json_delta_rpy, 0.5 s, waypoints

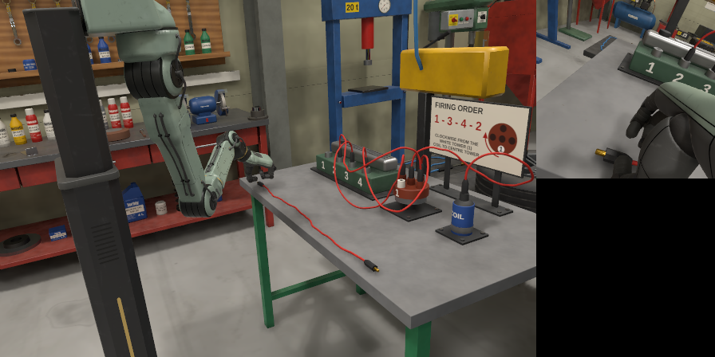R 537 408 29, 12 28 -95, 98 -16 8, 16, tips 22 32 129, 23 81 131, 8 52 89, -14 49 80. Base. Camera -153 -1023 575, 43 85 -32, 88 -47 -8

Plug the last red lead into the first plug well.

{"arm": {"position": {"x": 2.9, "y": 4.1, "z": -33.6}, "rotation": {"roll": -0.1, "pitch": 0.0, "yaw": 4.1}, "grip": 0.14, "thumb": {"thumb_x": 0.1, "thumb_y": -0.1, "thumb_z": 0.0}, "index": {"index_x": -0.6, "index_y": 0.7, "index_z": 0.1}, "middle": {"middle_x": 0.0, "middle_y": 0.5, "middle_z": -0.3}, "ring": {"ring_x": 0.0, "ring_y": 0.0, "ring_z": 0.1}}, "base": {"forward": 0.1, "left": 0.0, "turn_left": 0.0}}
